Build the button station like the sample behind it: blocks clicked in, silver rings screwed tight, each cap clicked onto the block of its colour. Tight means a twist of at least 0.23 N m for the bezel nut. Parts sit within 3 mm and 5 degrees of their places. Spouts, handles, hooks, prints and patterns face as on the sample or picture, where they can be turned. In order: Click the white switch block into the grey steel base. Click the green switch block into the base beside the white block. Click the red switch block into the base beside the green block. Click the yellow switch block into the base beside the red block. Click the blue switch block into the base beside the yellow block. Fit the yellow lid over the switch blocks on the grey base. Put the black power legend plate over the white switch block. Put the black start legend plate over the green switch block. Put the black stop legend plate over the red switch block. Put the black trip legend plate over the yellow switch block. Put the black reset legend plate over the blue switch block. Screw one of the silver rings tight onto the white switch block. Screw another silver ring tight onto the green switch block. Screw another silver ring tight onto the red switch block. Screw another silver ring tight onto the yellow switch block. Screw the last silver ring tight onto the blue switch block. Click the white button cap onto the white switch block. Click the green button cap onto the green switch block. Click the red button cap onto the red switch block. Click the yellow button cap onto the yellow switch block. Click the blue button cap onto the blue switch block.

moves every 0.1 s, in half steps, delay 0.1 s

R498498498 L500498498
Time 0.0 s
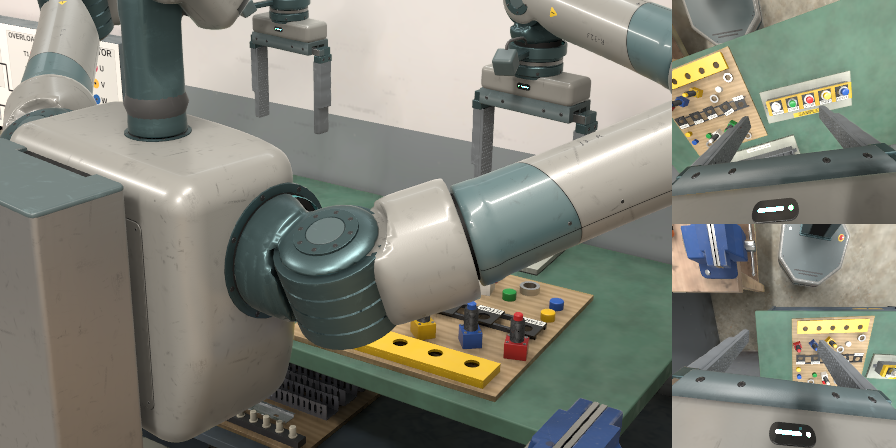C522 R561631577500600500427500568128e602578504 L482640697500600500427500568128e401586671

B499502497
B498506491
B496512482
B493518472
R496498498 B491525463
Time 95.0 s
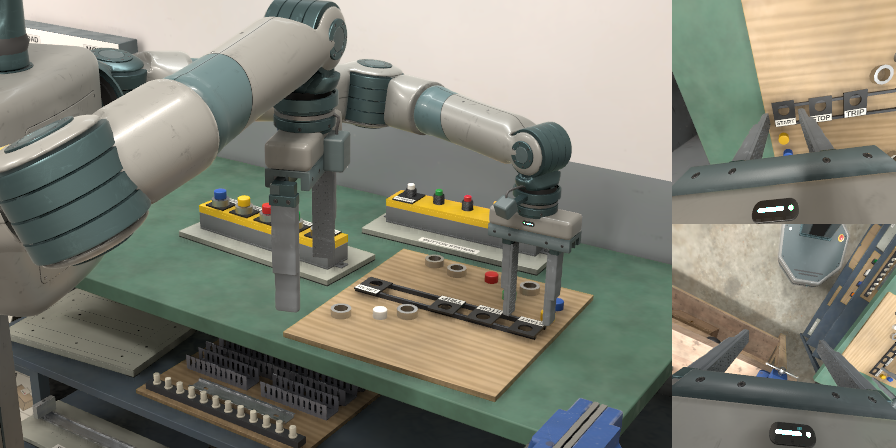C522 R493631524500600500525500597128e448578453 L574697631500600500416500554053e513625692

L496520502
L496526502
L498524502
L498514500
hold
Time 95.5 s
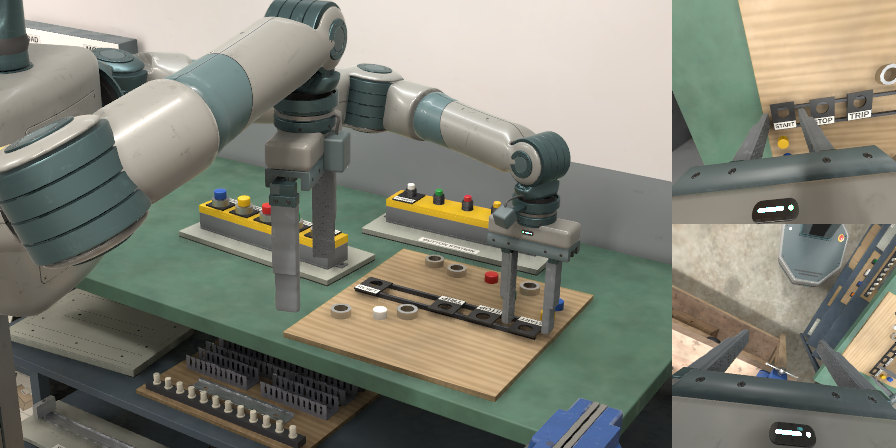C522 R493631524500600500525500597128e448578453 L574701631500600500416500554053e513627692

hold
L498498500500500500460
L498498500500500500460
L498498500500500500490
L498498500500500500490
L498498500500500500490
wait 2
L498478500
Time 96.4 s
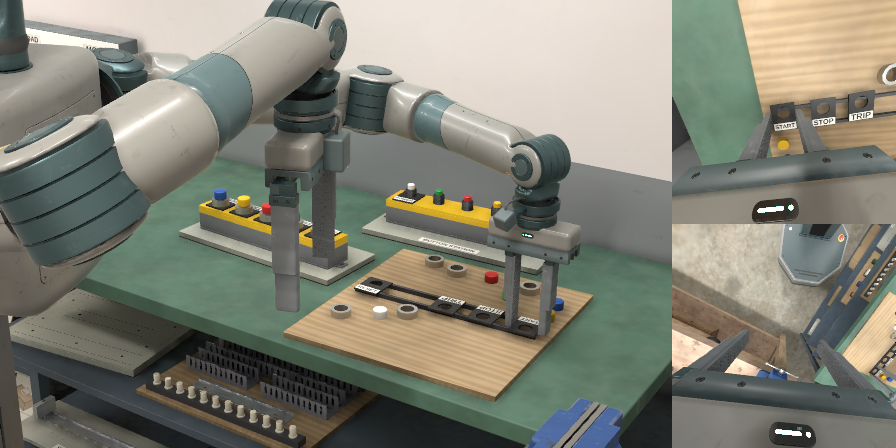C522 R493631524500600500525500597128e448578453 L574702631500600500416500554042e513628691

L498456502
L495418506500504500500
L493392511500510500500
L490378525500522500500e496440520
L486386539500534500500
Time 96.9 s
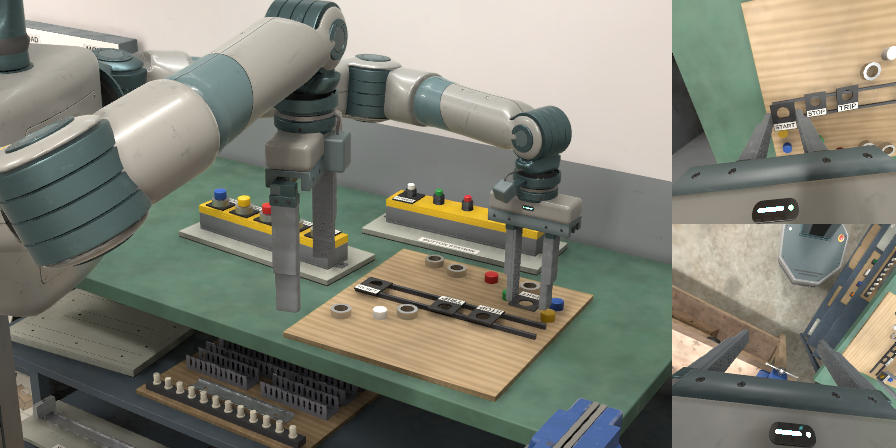C522 R493631524500600500525500597128e448578453 L573689632500600500417500556042e513623693

L485412551500544500500
L483442557502548500500
L482468559502550502500
L482484559502550502500
L482492559500552500500
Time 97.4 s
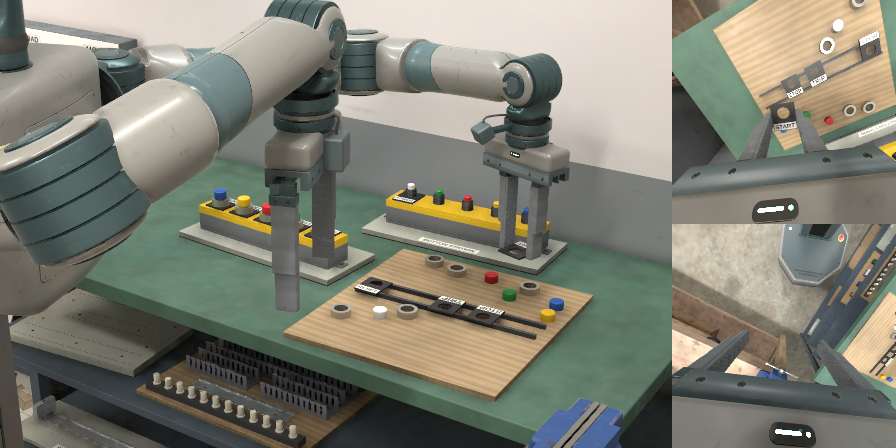C522 R493631524500600500525500597128e448577453 L570675643500600500439500579042e509615701

L482496559500552500500
L482498559500552500500
L482498559500550500500
L482498559500550500500
L480498558500550500500e475496536
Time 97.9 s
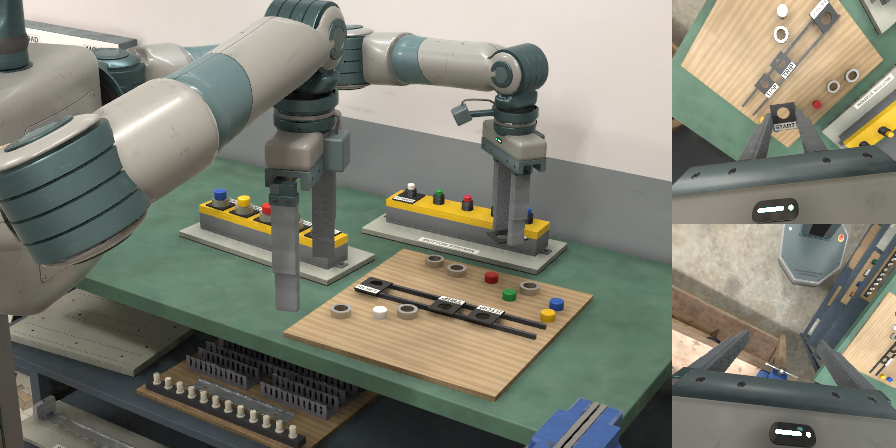C522 R493631524500600500525500597128e448577453 L567674657500600500476500597042e502615712

L480498558500552500500e473496536
L482498559500552500500e473492536
L482498559500552500500e473496532
L483498557502550500500
L483496557502550500500
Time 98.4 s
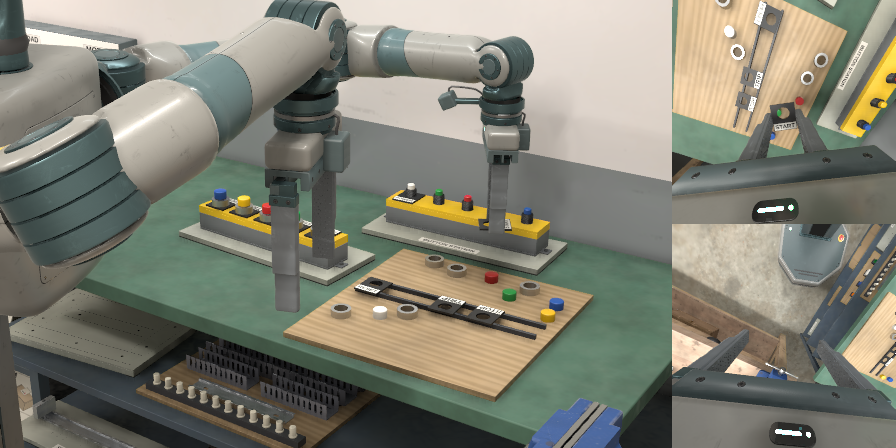C522 R493631524500600500525500597128e448578453 L564674668500600500509500600042e497614719

L481496556502550500500
L483496557500552500500
L482496559500552500500
L482498559500552500500
L480498558500550500500
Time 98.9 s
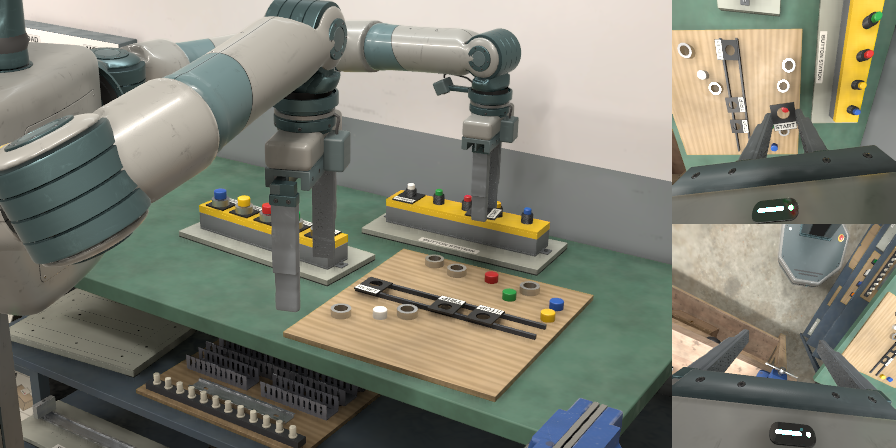C522 R493631524500600500525500597128e448577453 L561674680500600500545500589042e490614726

L481498556500550500500
L481498556500550500500
L483498557500552500500
L482496559500552500500
L482496559500552500500
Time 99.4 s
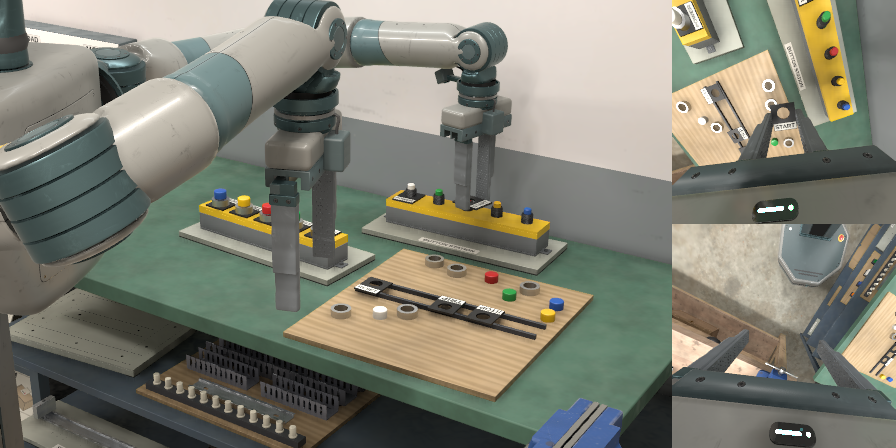C522 R493631524500600500525500597128e448577453 L558674692500600500574500567042e483614732

L483496557502552500500
L483496557502550498500
L483496557500550498500
L482498559500550500500
L480498558500552500500
